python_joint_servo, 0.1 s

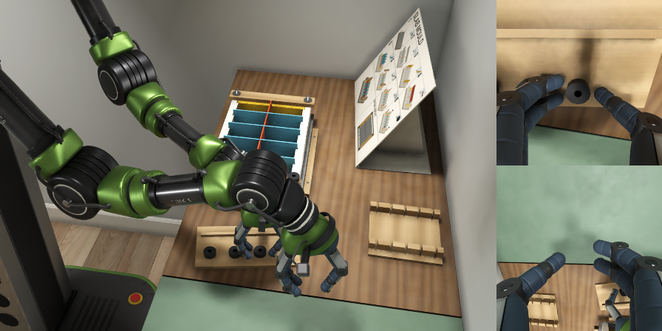R joints 11 33 81 9 -70 165, 728 -338 1050, 10 -4 -99, -99 -6 -9, 32, tips 0 -25 145, 12 24 147, -12 24 147. L joints -38 35 52 -29 -60 -128, 611 -133 886, -3 0 -100, 99 10 -3, 34, tips 0 26 146, 12 -25 147, -12 -25 147. Torso joints 711. Base. Camera 730 -963 1833, -13 75 -64, 99 17 0
right.servo_j([0.198, 0.579, 1.420, 0.155, -1.218, 2.878])
right.gripper.move(0.032)
right.move_thumb(0.000, -0.025, 0.145)
right.move_index(0.012, 0.024, 0.147)
right.move_middle(-0.012, 0.024, 0.147)
left.servo_j([-0.659, 0.612, 0.908, -0.515, -1.056, -2.229])
left.gripper.move(0.034)
left.move_thumb(0.000, 0.026, 0.146)
left.move_index(0.012, -0.025, 0.147)
left.move_middle(-0.012, -0.025, 0.147)
torso.move(0.711)
base.move(0.000, 0.000, 0.000)

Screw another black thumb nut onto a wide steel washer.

right.move_thumb(0.000, -0.024, 0.145)
left.gripper.move(0.026)
left.move_thumb(0.000, 0.022, 0.146)
left.move_index(0.012, -0.020, 0.147)
left.move_middle(-0.012, -0.020, 0.147)
